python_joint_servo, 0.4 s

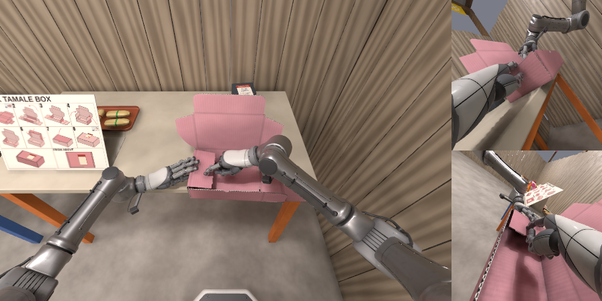R joints 26 27 -40 111 59 -60 -23, 542 6 842, 6 25 -97, 22 94 26, 0, tips 27 85 101, 31 120 130, 5 43 70, -11 40 63. L joints 10 33 -16 88 118 -55 -87, 553 164 775, 25 -69 -68, -24 64 -73, 40, tips 30 -104 101, 28 -154 105, 5 -166 110, -19 -157 105. Torso joints 762. Base. Head 0 49. Camera 131 1 1458, 66 0 -75, 1 -100 0
right.servo_j([0.462, 0.465, -0.705, 1.932, 1.024, -1.050, -0.401])
right.gripper.move(0.000)
right.move_thumb(0.027, 0.085, 0.101)
right.move_index(0.031, 0.120, 0.130)
right.move_middle(0.005, 0.043, 0.070)
right.move_ring(-0.011, 0.040, 0.063)
left.servo_j([0.166, 0.578, -0.275, 1.537, 2.060, -0.956, -1.527])
left.gripper.move(0.040)
left.move_thumb(0.030, -0.104, 0.101)
left.move_index(0.028, -0.154, 0.105)
left.move_middle(0.005, -0.166, 0.110)
left.move_ring(-0.019, -0.157, 0.105)
torso.move(0.762)
base.move(0.000, 0.000, 0.000)
head.move(0.006, 0.852)

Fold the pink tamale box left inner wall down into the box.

right.servo_j([0.446, 0.445, -0.728, 1.876, 1.011, -1.008, -0.444])
right.move_thumb(0.028, 0.085, 0.102)
right.move_index(0.031, 0.118, 0.131)
right.move_middle(0.005, 0.043, 0.069)
left.servo_j([0.168, 0.581, -0.283, 1.533, 2.048, -0.949, -1.521])
left.gripper.move(0.025)
left.move_thumb(0.031, -0.105, 0.101)
left.move_index(0.027, -0.146, 0.114)
left.move_middle(0.005, -0.165, 0.109)
left.move_ring(-0.019, -0.157, 0.104)
